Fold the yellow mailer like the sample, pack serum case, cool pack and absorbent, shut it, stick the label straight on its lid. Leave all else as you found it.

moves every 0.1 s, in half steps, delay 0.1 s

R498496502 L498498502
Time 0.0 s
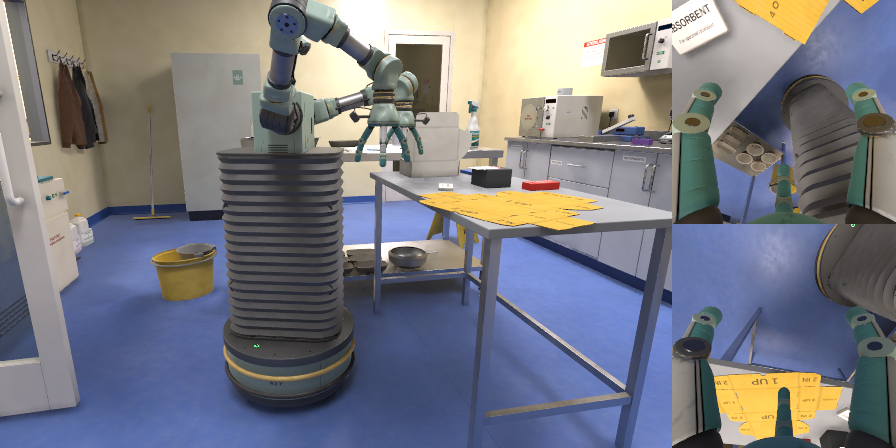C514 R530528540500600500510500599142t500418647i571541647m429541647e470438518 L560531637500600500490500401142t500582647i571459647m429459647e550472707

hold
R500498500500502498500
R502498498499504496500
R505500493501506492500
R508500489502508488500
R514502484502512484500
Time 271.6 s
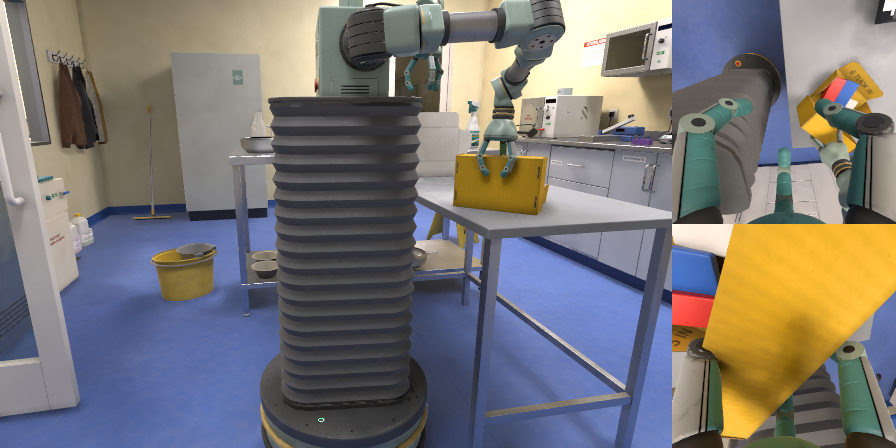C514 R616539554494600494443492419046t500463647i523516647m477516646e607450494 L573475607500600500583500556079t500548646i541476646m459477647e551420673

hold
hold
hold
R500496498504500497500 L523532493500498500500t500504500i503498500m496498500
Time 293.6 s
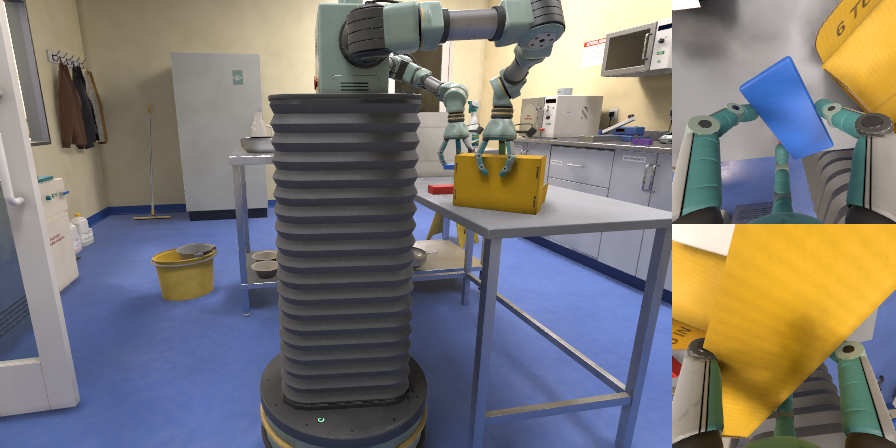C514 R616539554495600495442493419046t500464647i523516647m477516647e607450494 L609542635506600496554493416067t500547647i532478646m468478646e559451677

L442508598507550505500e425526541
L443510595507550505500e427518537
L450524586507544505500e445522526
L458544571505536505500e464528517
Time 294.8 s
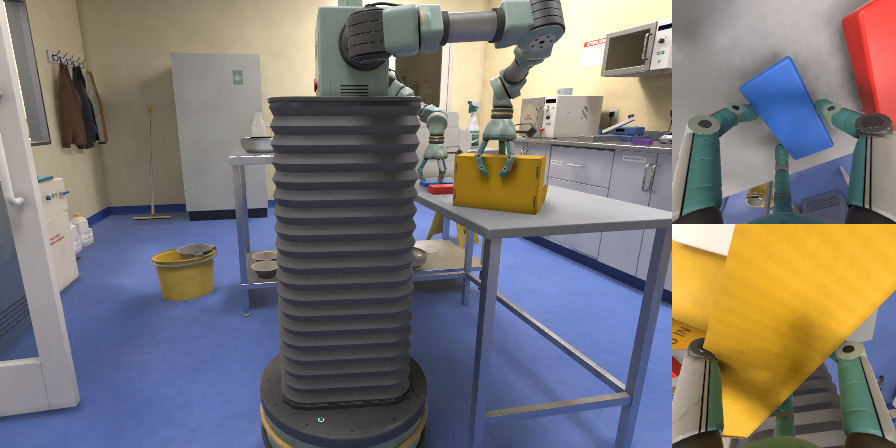C514 R616539554495600495442493419046t500464647i523516647m477516647e607451493 L596562659500600500517500401067t500547647i532478646m468478646e544463685

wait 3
Lt500491499i495505499m505506499
Lt500497500i498502500m502502500
Lt500501500i501500500m499500500
Lt500502500i502499500m498499500
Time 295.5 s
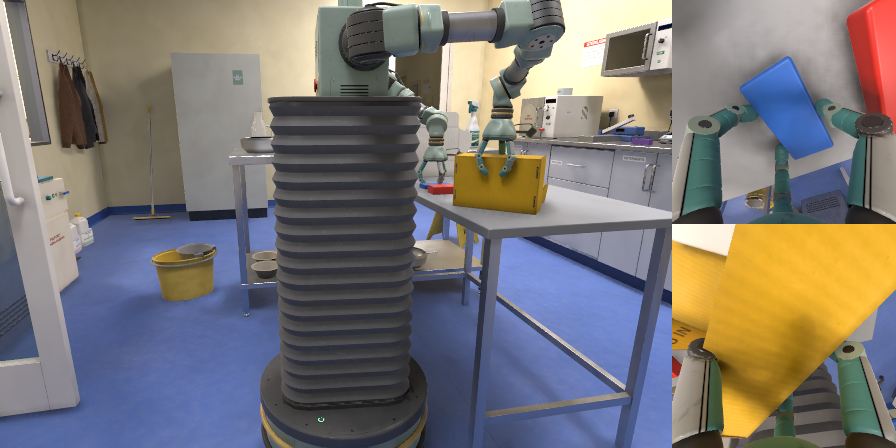C514 R616539554495600495442493419046t500464647i523516647m477516647e607451493 L596564659500600500517500402068t500548647i532477646m468477646e545464685

Lt500503500i504499500m497499500
Lt500504500i504498500m496498500
Lt500511500i514494501m485494501
L498498498t500515500i518492501m481492501
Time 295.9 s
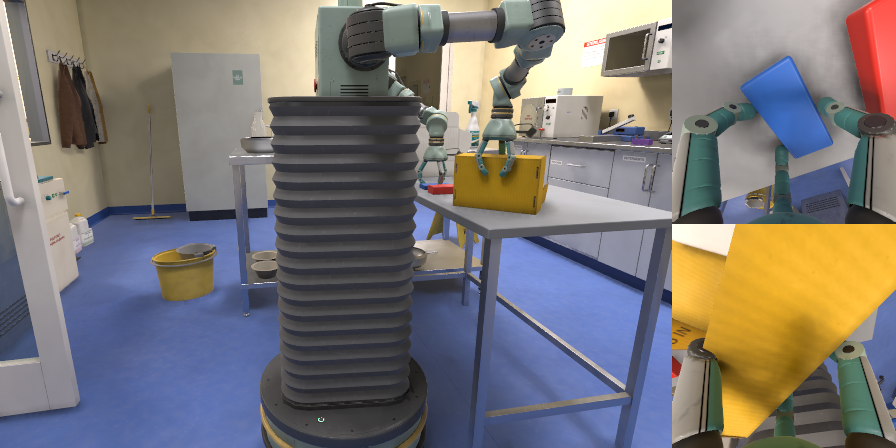C514 R616539554495600495442493419046t500464647i523516647m477516647e607451493 L596564659500600500517500401076t500552647i536476646m464476646e545464685

Lt500509500i516493500
hold
Li504499500
Lm498500500
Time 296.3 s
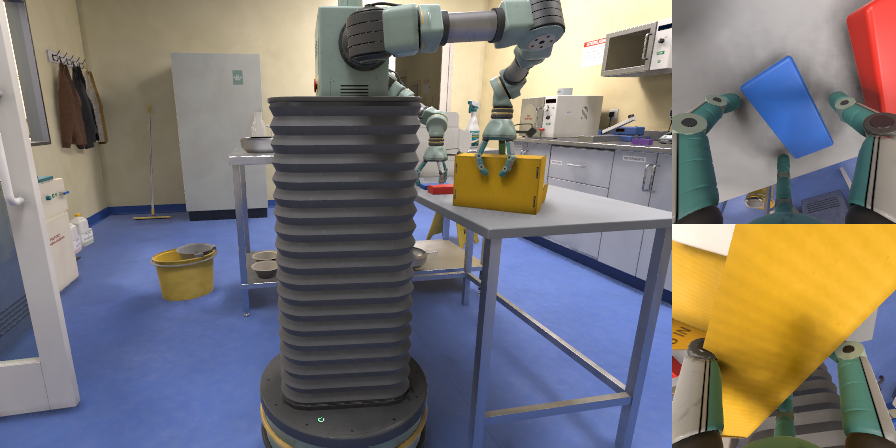C514 R616539554495600495442493419046t500464647i523516647m477516647e607451493 L596564659500600500517500402108t500563647i553468646m447468647e545464685

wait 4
L497492496
L497476496
L498454498
L500426498
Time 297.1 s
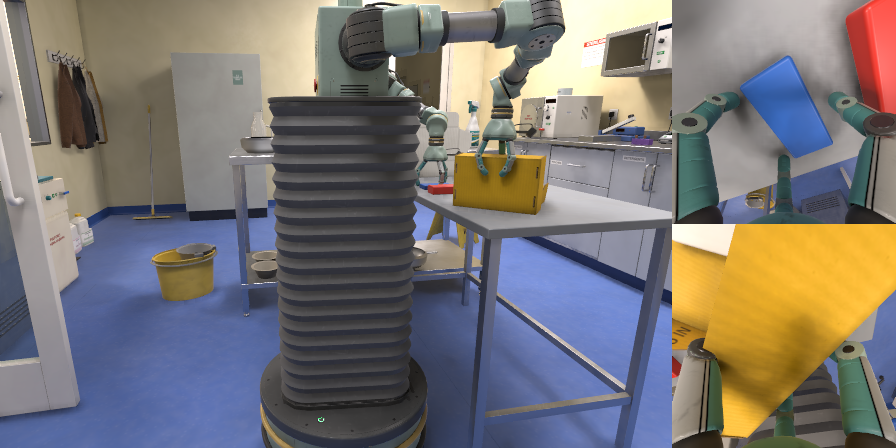C514 R616539554495600495442493419046t500464647i523516647m477516647e607451493 L596563658500600500517500401109t500563647i554468647m446469647e544464685

L500406498
L500392498
L498392498
L498418498
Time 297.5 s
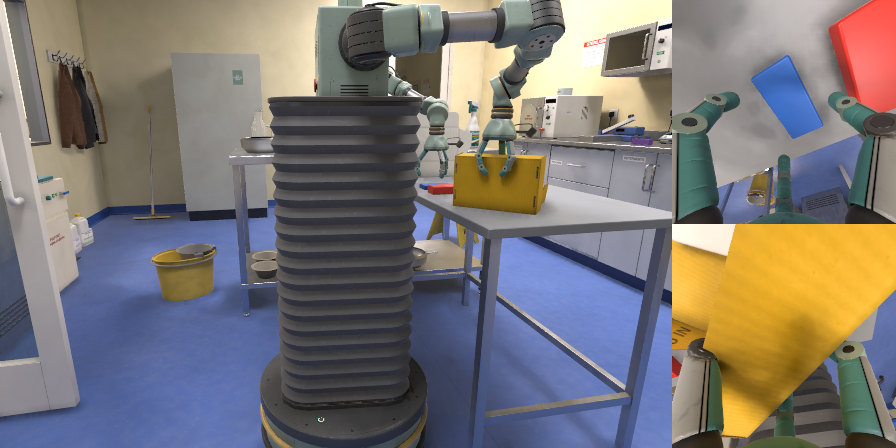C514 R616539554495600495442493419046t500464647i523516647m477516647e607451493 L596551658500600500517500401109t500563647i554468647m446469647e541459687

L495450497
hold
hold
L500496498
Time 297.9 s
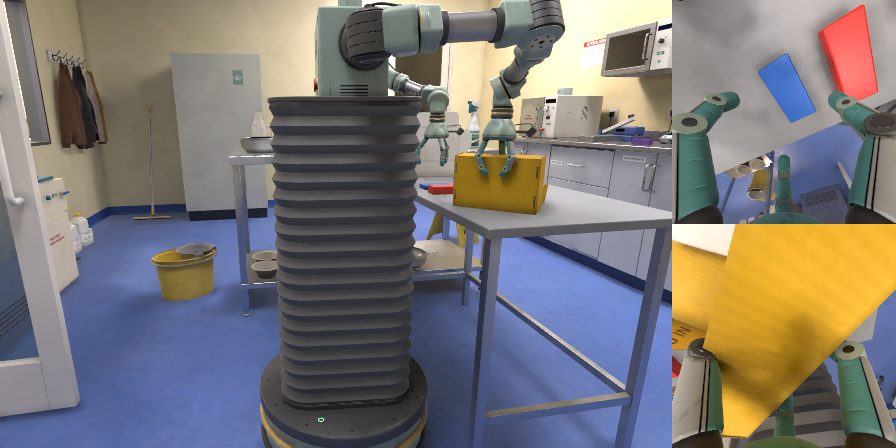C514 R616539554495600495442493419046t500464647i523516647m477516647e607451493 L596541658500600500517500401109t500563647i554468647m446469647e538455688

hold
L503496493500502500500t500504500i504498500m496498500
L525494462500514500500t500511500i511494500m489493500
L552492428500526500500t500520499i517490499m483490499e586488463
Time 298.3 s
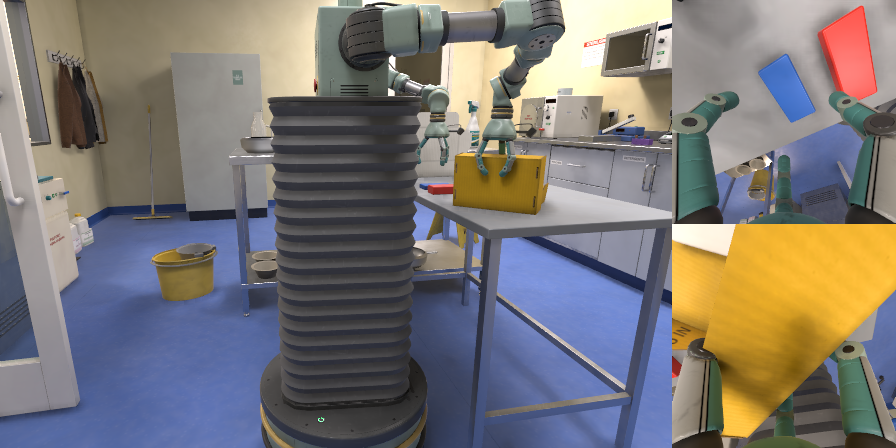C514 R616539554495600495442493419046t500464647i523516647m477516647e607451493 L597541658500600500517500401114t500565647i556467647m444468647e538455688

L576490396500536500500t500516499
L587490380502540500500t500510499
L591490375500542500500i502499500
L589490376500542500500
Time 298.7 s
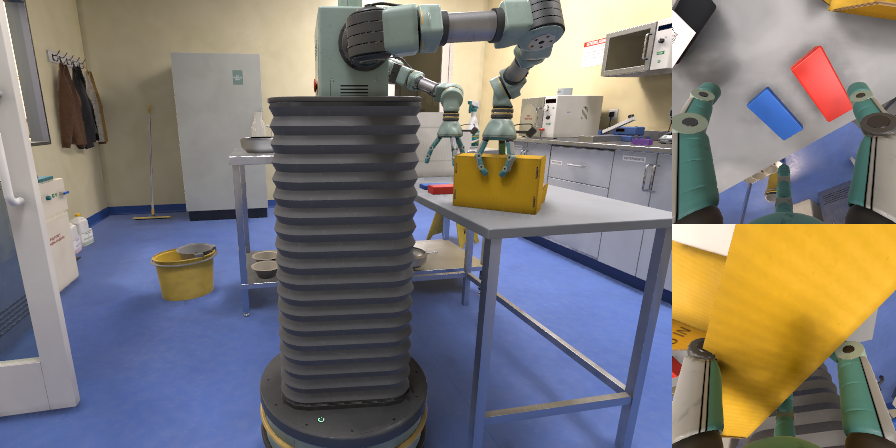C514 R616539554495600495442493418046t500464647i523516647m477516647e607451493 L608540644500600500499500400142t500584646i572458646m428458646e552453682

L587490376500542500500t500499500
L589490376500542498500
L589488376500544498500
L589490376500544498500
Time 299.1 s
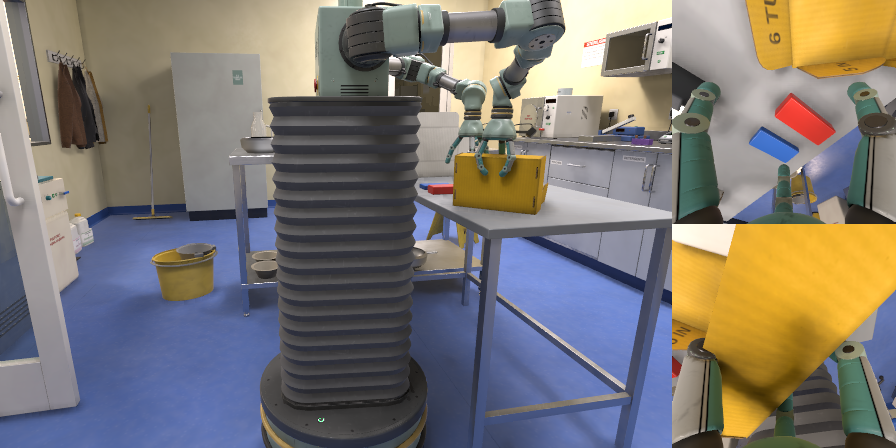C514 R616539554495600495442493418046t500464647i523516647m477516647e607451494 L622539625500600500477500403142t500583646i572458646m428458646e570453669

L589490376500544500500
L589490376500542500500
L586490380500540500500
L582490385500538498500
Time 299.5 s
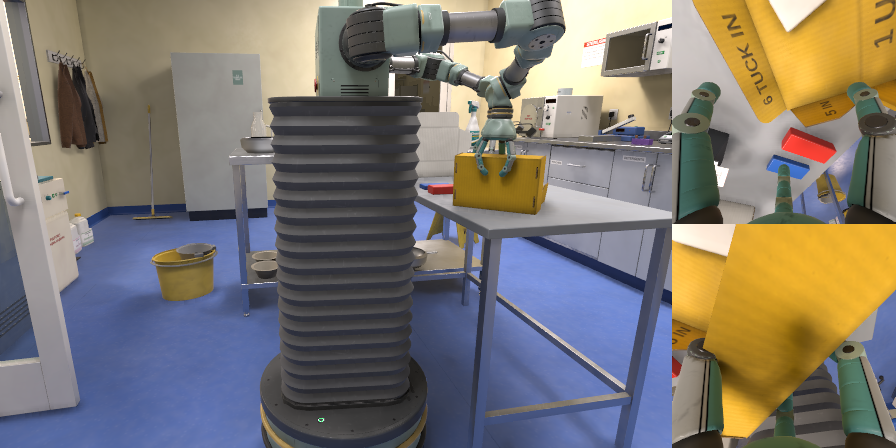C514 R616539554495600495442493418046t500464647i523516647m477516647e607450494 L636538607499600500455500411142t500583646i572458646m428458646e584453652

L577490392500536498500
L575490394500536498500
L574490396500536498500
L572492398500536498500
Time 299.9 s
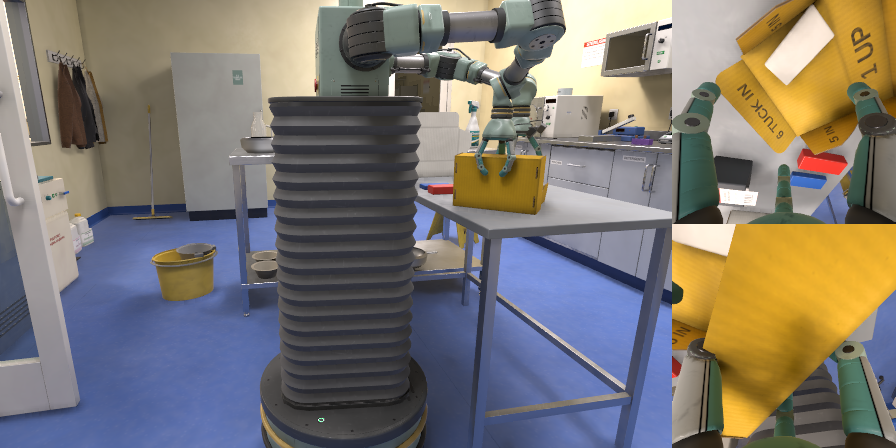C514 R616539554495600495443493418046t500464647i523516647m477516647e607450494 L648537590500600500439500421142t500583646i572458646m428458646e593454633

L567504403500534498500
L558520415500530500500
L539542438
L519558463500512498500
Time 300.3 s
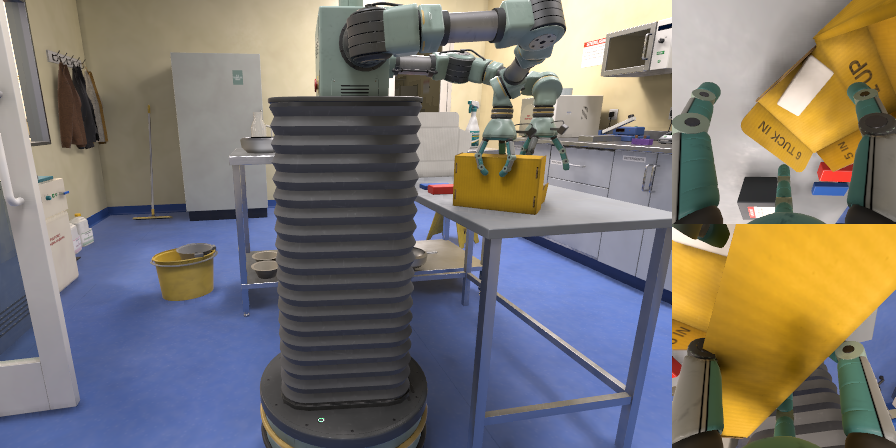C514 R616539554495600495443493418046t500464647i523515647m477516647e607450494 L659539576499600500426500433142t500583646i572458646m428458646e598459611

L504550483
L497530496
hold
hold
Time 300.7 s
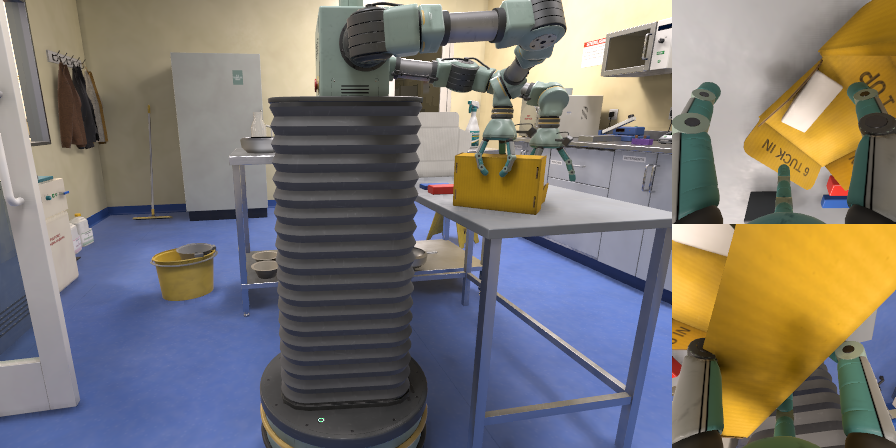C514 R616539554495600495442493418046t500464647i523515647m477516647e607450494 L661546573500600500424500436142t500583646i572458646m428458646e598467601

hold
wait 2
L492498503
L490496503
hold
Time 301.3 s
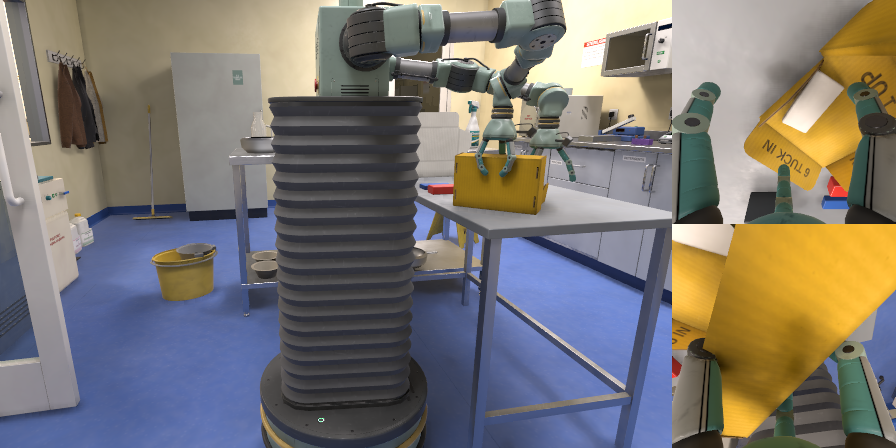C514 R616539554495600495442493418046t500464647i523515647m477516647e607450494 L661546573500600500424500436142t500583646i572458646m428458646e598467601

L492496503
hold
hold
hold
L491516493
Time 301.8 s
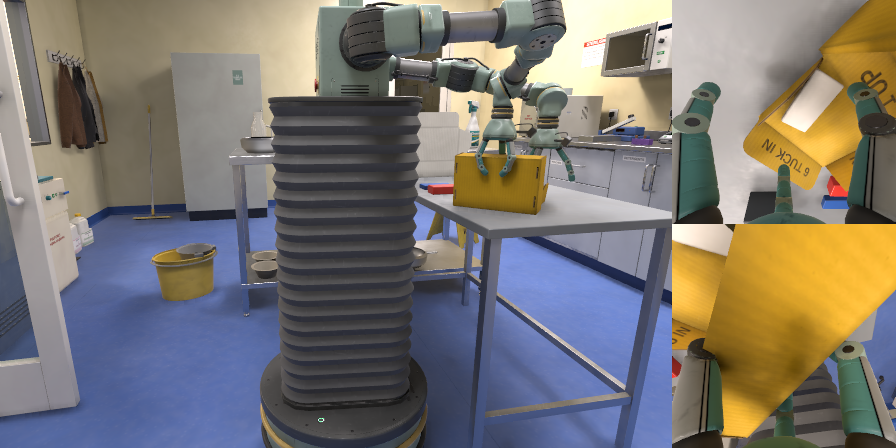C514 R616539554495600495442493418046t500464647i523515647m477516647e607450494 L660546573500600500424500436142t500583646i572458646m428458646e599466603

L488536488
L483554482
L483562480
L486558484500500500500
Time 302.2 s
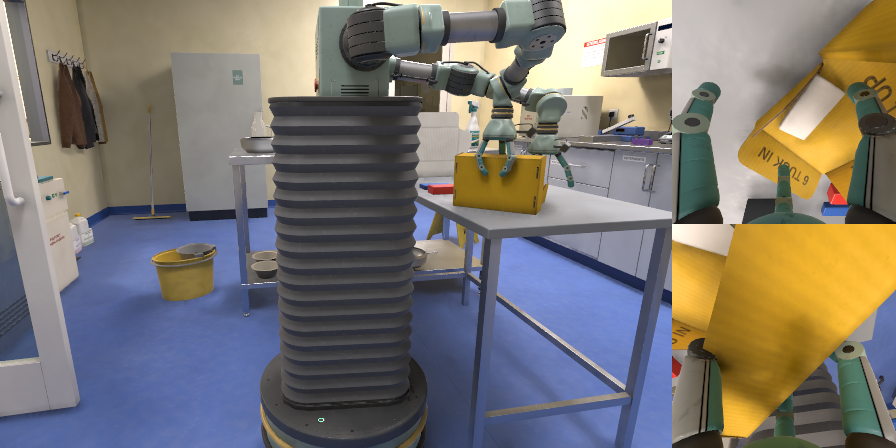C514 R616539554495600495442493418046t500464647i523515647m477516647e607450494 L659552571500600500424500436142t500583646i572458646m428458646e598469601

L486554488
L489546492
L489542496
L492530497
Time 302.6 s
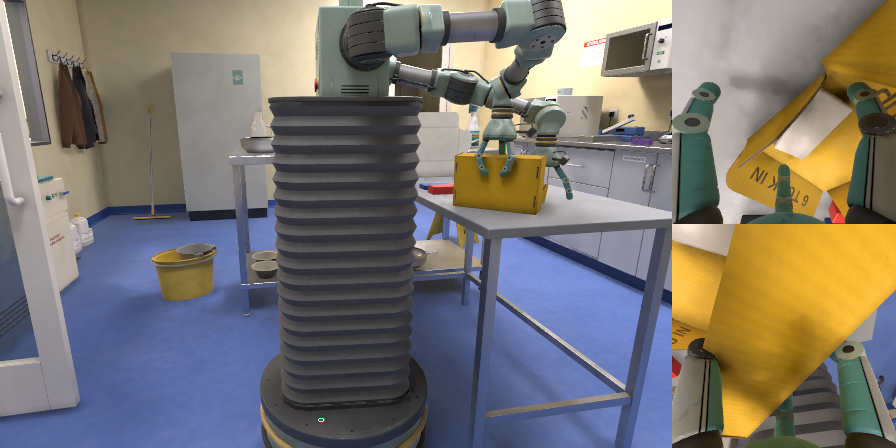C514 R616539554495600495442493418046t500464647i523515647m477516647e607450494 L658560569500600500424500435142t500583646i572458646m428458646e597476596

hold
hold
hold
hold
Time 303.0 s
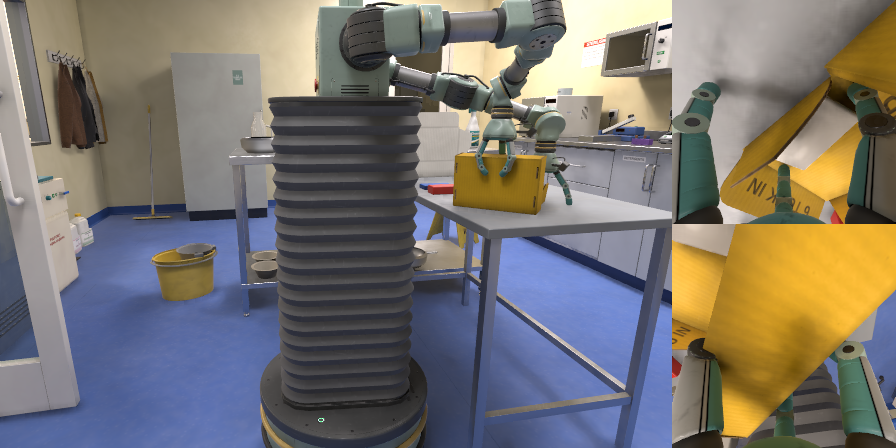C514 R616539554495600495442493418046t500464647i523515647m477516647e607450494 L658564569500600500424500435142t500583646i572458646m428458646e595480592

hold
hold
hold
L490494501
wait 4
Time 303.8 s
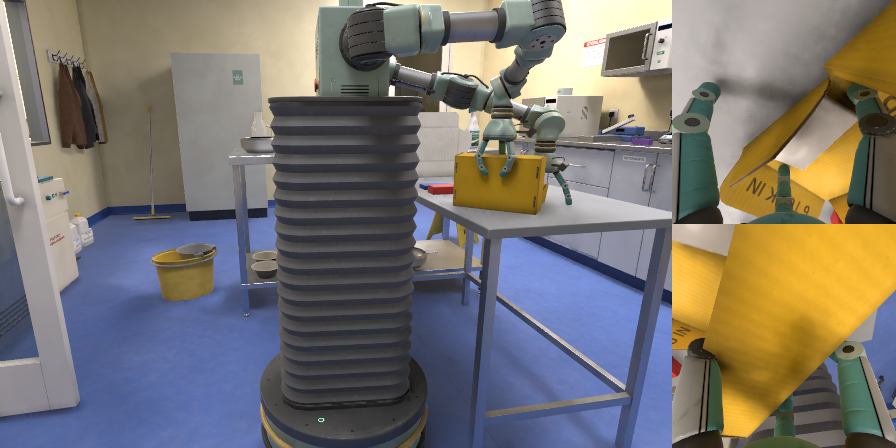C514 R616539554495600495442493418046t500464647i523515647m477516647e607450494 L658564569500600500424500436142t500583646i572458646m428458646e596480593

Lt500494501i495503501m504502501
Lt500487501i489507501m511506501
Lt500487500m510506500
Lt500490500i491505500m509506500
Lt500493500i493504499m507505499
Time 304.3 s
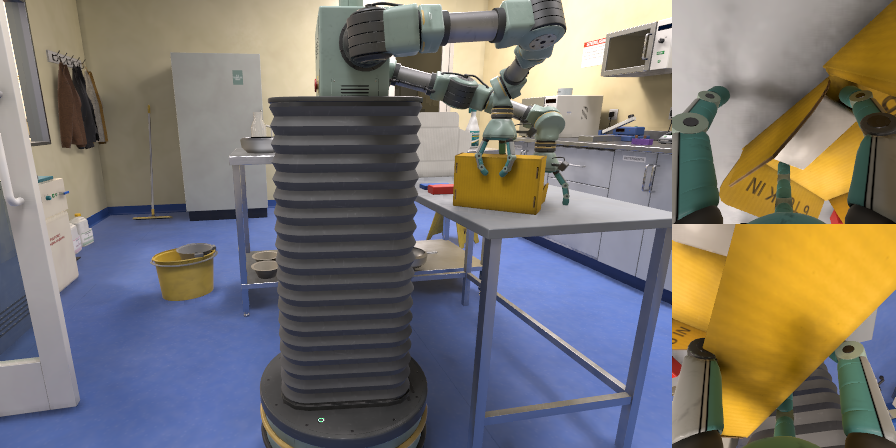C514 R616539554495600495442493418046t500464647i523515647m477516647e607450494 L658564569500600500424500435129t500573647i562464647m437464647e596480593

Lt500506500i498501499m499500500
Li497501499
Lt500499501i498501500m505504501
Lt500491501i492504501m512507501
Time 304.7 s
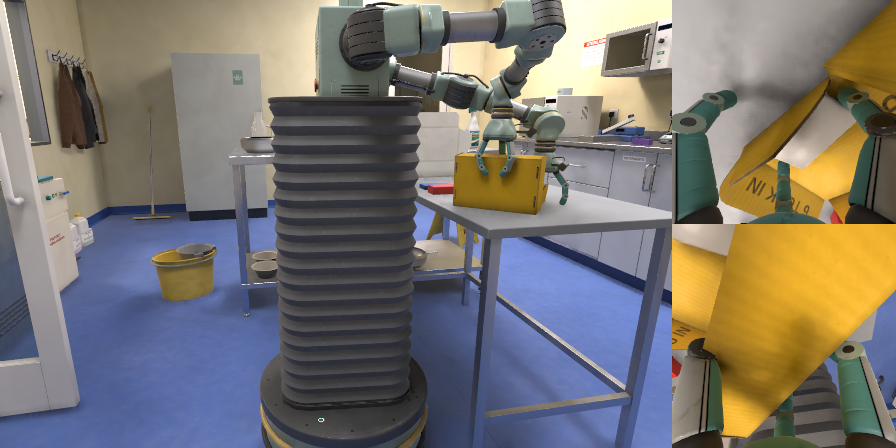C514 R616539554495600495442493418046t500464647i523515647m477516647e607450494 L658564569500600500424500436125t500575646i557467647m438464646e596480593

Li493504501m512507501
Lt500491501i493504501m510507501
Lm507509501
hold
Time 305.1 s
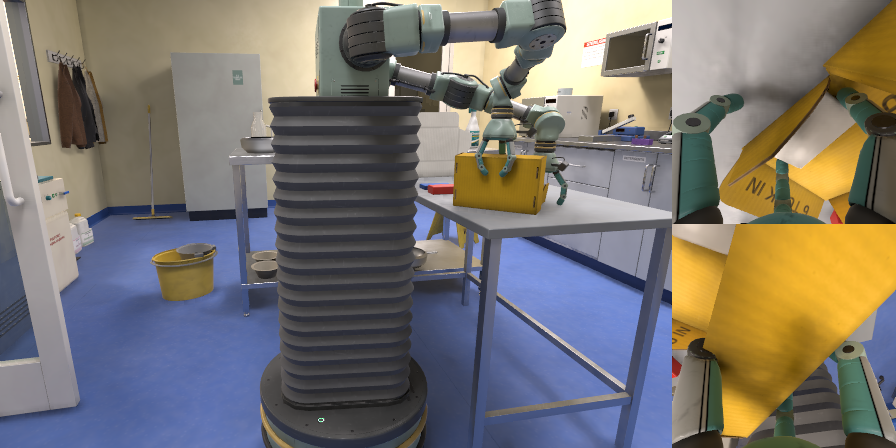C514 R616539554495600495442493419046t500464647i523515647m477516647e607450494 L658564569500600500424500436115t500572647i550471647m444464646e596480593

Lm506510501
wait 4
Lt500493501i501500500m505510501
hold
Lt500494501m505509501
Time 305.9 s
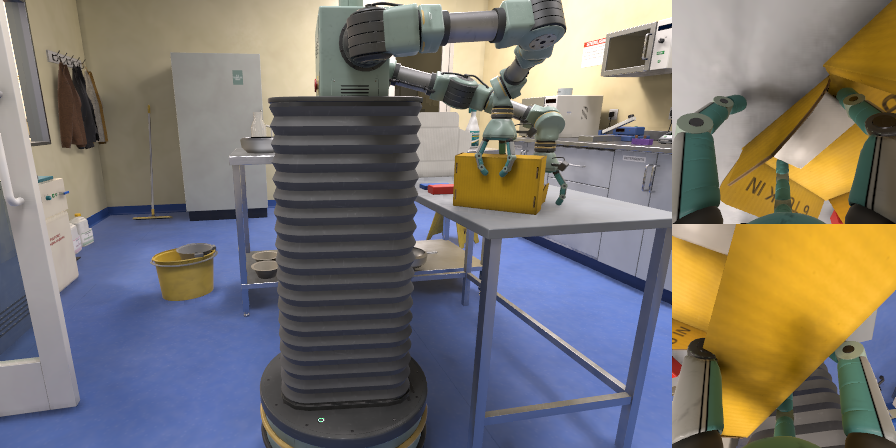C514 R616539554495600495442493419046t500464647i523515647m477516647e607450494 L658564569500600500423500436113t500572646i548472648m443465646e596480593

Li501499500
Lm505508501
hold
Lt500493501m506509501
Lt500492501i499501499m507510501
hold
Li499501500
Lt501493501i501499500m506509501
Lt501495501i503498500m504507501
Li504498500m503506501
L492494501t500496501i504498500m503505501
L492484503t500494501i501500500m505507501
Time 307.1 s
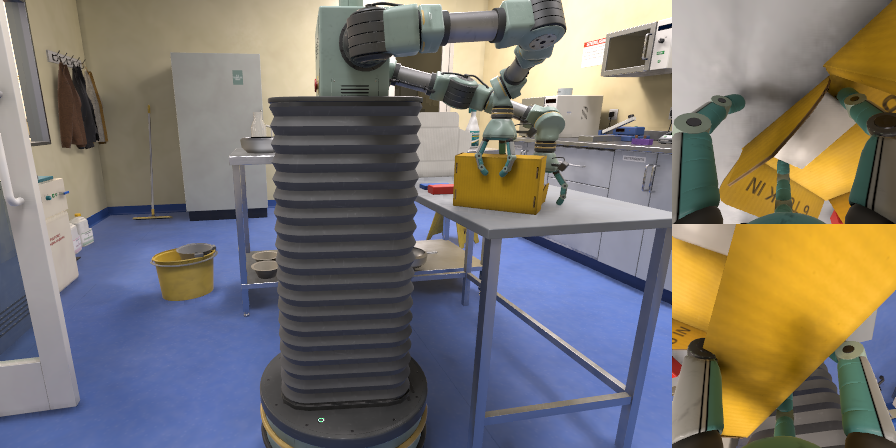C514 R616539554495600495442493419046t500464647i523515647m477516647e607450494 L658564569500600500423500436116t500572646i550471647m442465646e596480593

L491470505t500492501i497501500m508508501
L491458509t500492502i496502500m509509501
L490448512
L492440515
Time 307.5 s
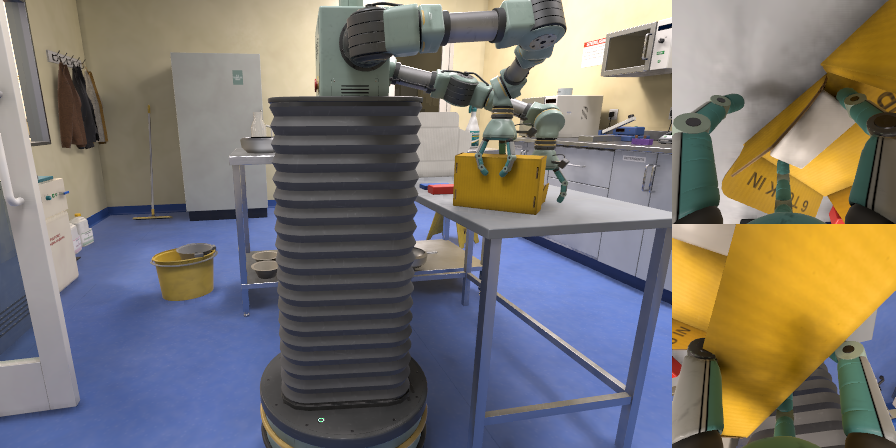C514 R616539554495600495442493418046t500464647i523515647m477516647e607450494 L658561569500600500424500436115t500572646i549471647m442465646e597477596

L491432520m507509501
L494426525
L494422529
L494418531i501500500m506509501
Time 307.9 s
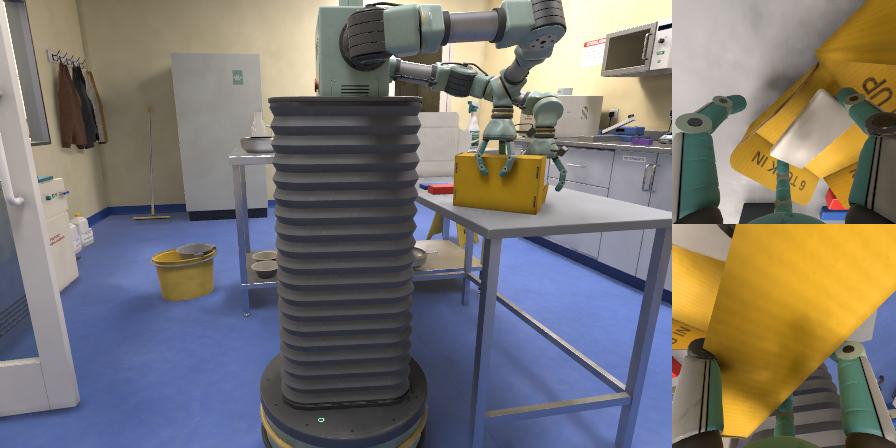C514 R616539554495600495442493419046t500464647i523516647m477516647e607450494 L657552572500600500424500436114t500572647i548472647m442465646e598469604

L492418531t501494501i502499500m505508501
L494436525m504508501
Lt501495501i503499500m504507501
Lt501494501i501500500m505508501
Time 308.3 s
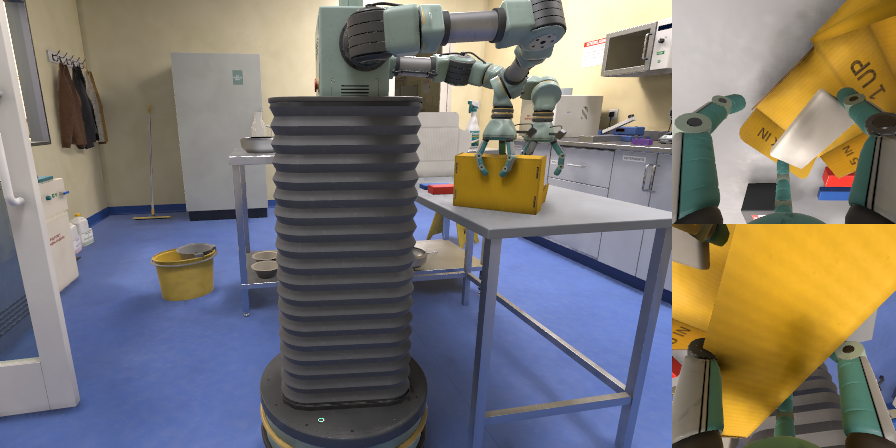C514 R616539554495600495442493419046t500464647i523516647m477516647e607450494 L657540576500600500424500436115t500572647i549472647m442465646e598460611

Lt501493501i499501500m507509501
Lt501492501i498501500
Lt501492501
Lt501492501
Lt501493501i499500500
L498498498
L500500498
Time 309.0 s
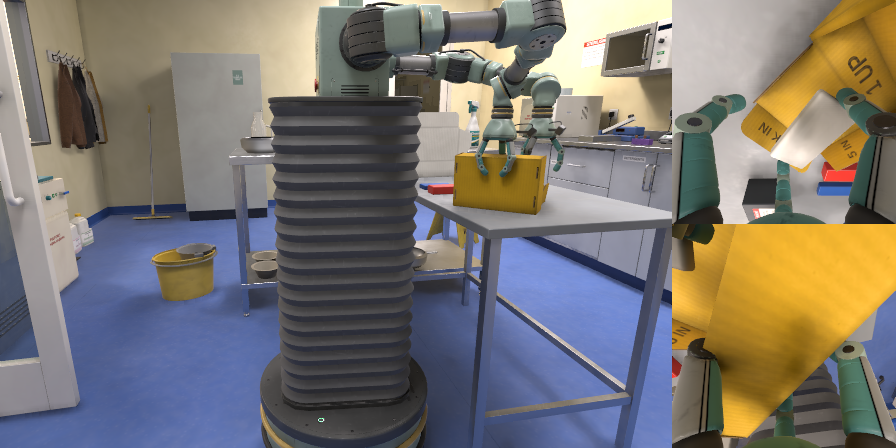C514 R616539554495600495442493419046t500464647i523516647m477516647e607450494 L657538577500600500424500435114t500572646i549472647m442465646e598459612

Lt501494501i501499500m506509501
Li502499500m505508501
Lt501495501m505507501
Lt501494501
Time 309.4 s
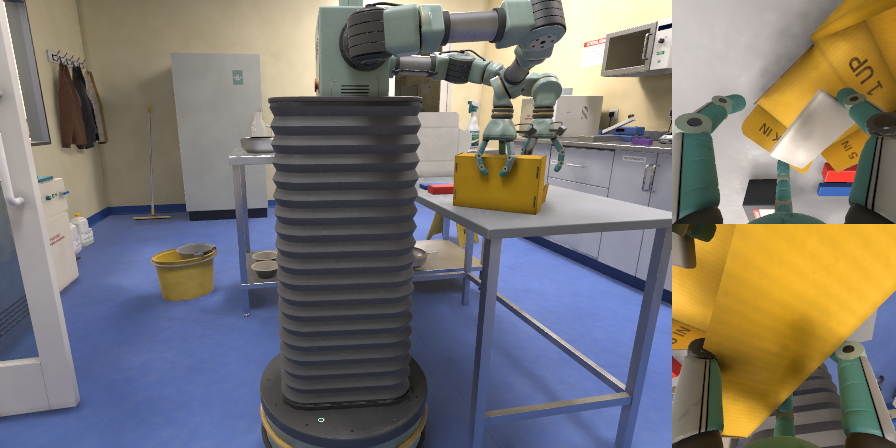C514 R616539554495600495442493419046t500464647i523516647m477516647e607450494 L657539577500600500424500435115t500572646i550471647m441465646e598459611

Lt501493501i499501500m507509501
Li498501500m508509501
L487496510500492500500
L472496532500478500500
L458494555500462500500m507509501
L448496570500452500500t501494501i501499500m505508501
L443494577500448500500i502499500m504507501
